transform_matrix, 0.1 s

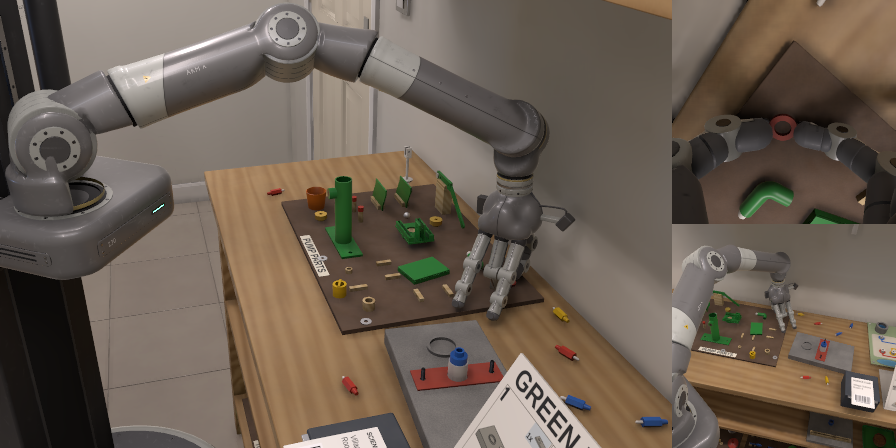R 729 309 13, 6 -2 -100, -31 -95 0, 16, tips 0 -21 158, 30 119 162, 0 18 160, -30 125 157. Camera 818 -793 675, -31 83 -46, 94 35 0
matrix: 0.948 -0.311 0.062 0.729 -0.310 -0.950 -0.022 0.309 0.066 0.002 -0.998 0.013; gripper: 0.016; thumb: 0.000 -0.021 0.158; index: 0.030 0.119 0.162; middle: 0.000 0.018 0.160; ring: -0.030 0.125 0.157

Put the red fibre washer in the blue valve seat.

matrix: 0.948 -0.311 0.062 0.729 -0.310 -0.951 -0.022 0.309 0.066 0.002 -0.998 0.017; gripper: 0.001; thumb: 0.000 -0.018 0.157; index: 0.030 0.116 0.165; middle: 0.000 0.013 0.158; ring: -0.030 0.118 0.163
